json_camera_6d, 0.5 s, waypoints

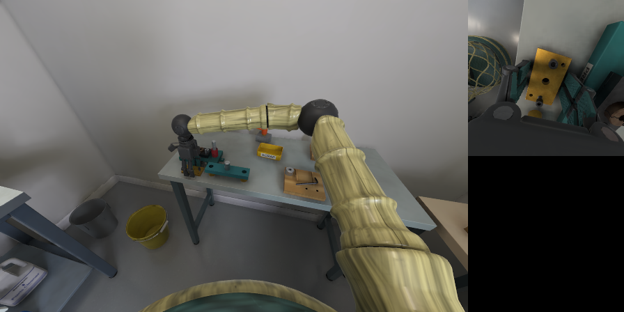R -201 61 760, 0 79 62, 23 -60 77, 66. Camera 1385, 0 -79 -62
{"arm": {"position": [-0.201, 0.061, 0.760], "rotation": [-0.973, -0.141, 0.183, 0.231, -0.599, 0.767], "gripper": 0.066}}

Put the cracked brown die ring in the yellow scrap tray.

{"arm": {"position": [-0.201, 0.037, 0.741], "rotation": [-0.973, -0.141, 0.182, 0.231, -0.600, 0.766], "gripper": 0.066}}
